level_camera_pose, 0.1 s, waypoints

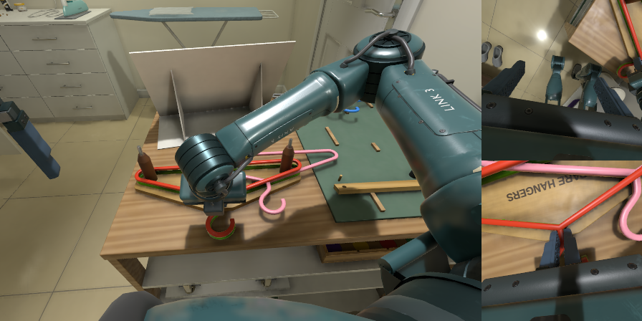R -46 392 288, 0 92 38, 100 -2 3, 9. L -294 194 171, 0 100 0, 91 0 41, 110. Base. Head -24 43. Camera 432, 0 68 73, 100 0 0
R488598322500592538600498503009 L427548293500600500591500541110 B500500500 E500500

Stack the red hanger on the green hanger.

R488593322500593536600499502000 B500501499 E501500
